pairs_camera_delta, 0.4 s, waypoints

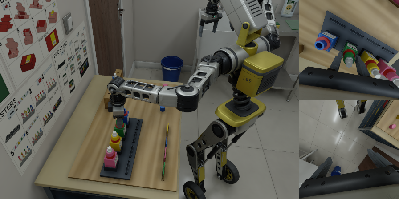R 360 -417 1458, -2 77 64, -82 35 -45, 110. L -139 105 1084, -3 77 64, 11 64 -76, 41. Base. Camera 899, 2 -77 -64

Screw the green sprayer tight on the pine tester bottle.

R: position x=+0 y=+0 z=+0 | L: position x=-1 y=-1 z=+0 rotation rx=+1.2 ry=-41.6 rz=-34.6 | base forward=+0 left=+0 turn_left=+0.0
